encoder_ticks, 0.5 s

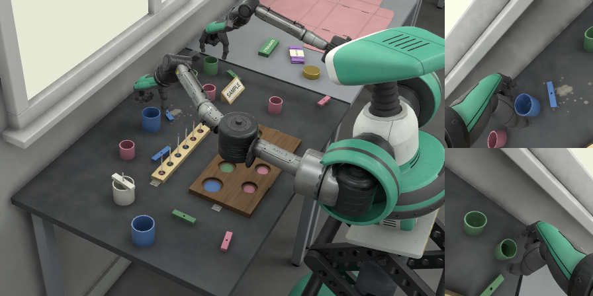R joints 86 40 -49 51 60 -65 3, 740 -386 72, 0 2 -100, 100 0 0, 44, tips 15 6 125, 15 87 125, 6 44 74, -10 41 66, -21 39 60. L joints 104 2 -87 40 68 -61 34, 746 -11 80, -1 1 -100, -99 17 1, 49, tips 15 -3 124, 15 -90 125, 6 -44 74, -10 -40 66, -21 -39 60. Torso joints 157. Base. Camera -69 1248 1191, 32 -69 -65, -88 -46 7
3023,2507,1491,2629,2732,1305,2082,44,15,6,125,15,87,125,6,44,74,-10,41,66,-21,39,60,3229,2068,1060,2507,2818,1356,2430,49,15,-3,124,15,-90,125,6,-44,74,-10,-40,66,-21,-39,60,157,0,0,2048

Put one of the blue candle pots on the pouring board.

3022,2509,1491,2634,2731,1303,2085,44,15,6,125,15,87,125,6,44,74,-10,41,66,-20,39,60,3226,2070,1059,2510,2812,1363,2434,49,15,-3,124,15,-91,125,6,-44,74,-10,-40,66,-21,-39,60,157,0,0,2048
